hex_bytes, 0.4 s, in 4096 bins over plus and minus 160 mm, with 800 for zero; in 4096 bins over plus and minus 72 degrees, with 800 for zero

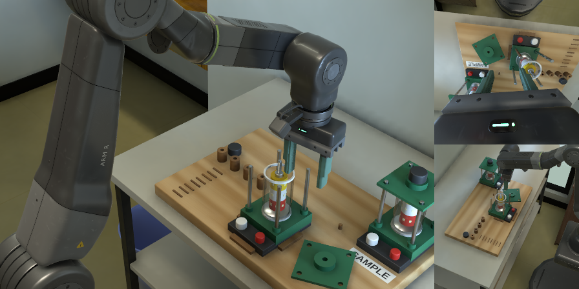R 157 741 920, 0 100 1, -79 -1 62, 56. Base. Camera 946, 0 59 80, 100 0 0

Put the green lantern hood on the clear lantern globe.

8D4577ACD7FA80D6D67D9800800800
